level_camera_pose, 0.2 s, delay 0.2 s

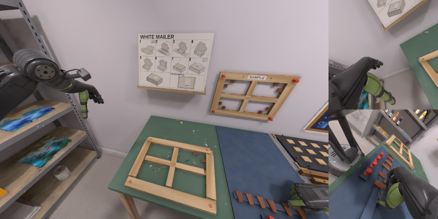R 531 572 155, -8 100 1, -98 -8 19, 8, tips 18 30 107, 18 62 109, 6 44 64, -10 41 58, -22 41 52. L -308 252 406, 0 100 1, -5 1 -100, 96, tips 15 12 123, 21 -106 124, 4 -106 125, -13 -107 122, -28 -104 102. Base. Camera 590, 0 54 84, 100 0 0
R633643289492600501402492519008t500500500i500500500m500500500r500500500l500500500 L423563352500600501495501400096t500500500i500500500m500500500r500500500l500500500 B500500500

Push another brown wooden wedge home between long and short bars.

R625633291492600501402492519000t500508496i501491496m500501499r500501499l500501499 L423563351
